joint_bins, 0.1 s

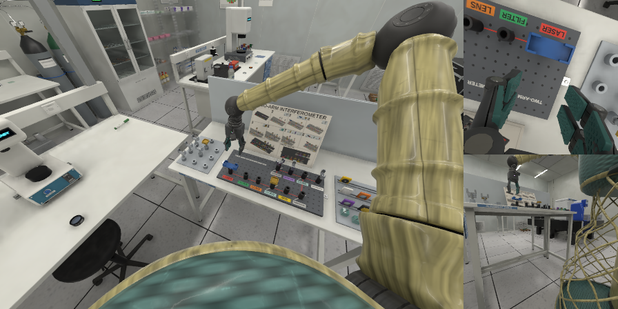R joints 124 26 43 106 -64 -56 -91, 719 -94 1010, -1 0 -100, 50 86 -1, 62. Torso joints 707. Base. Camera 131 -10 1557, 70 -8 -71, -12 -99 0

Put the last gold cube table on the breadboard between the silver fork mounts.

124 121 132 116 132 125 125 140 127 128 128 128
